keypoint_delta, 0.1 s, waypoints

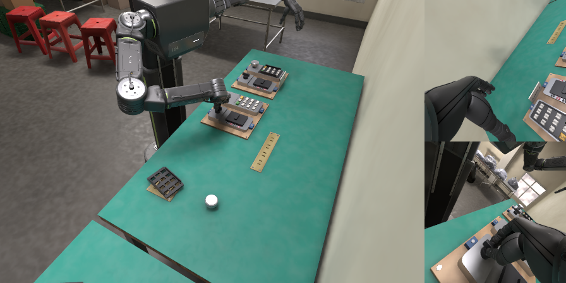R 28 706 894, -2 99 10, 26 -9 96, 2, tips 15 31 104, 19 46 106, 7 44 105, -8 36 47, -18 35 43. L 369 499 1253, 0 100 0, -69 0 73, 81, tips 13 10 103, 18 -89 104, 3 -90 105, -11 -90 102, -24 -88 86. Base. Camera 763, 0 72 70, 100 0 0

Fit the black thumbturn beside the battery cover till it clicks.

R500500499501500506499500498t500499500i501500500m500501500r500500500l501499501 L501500499500499499500500499 B500500500
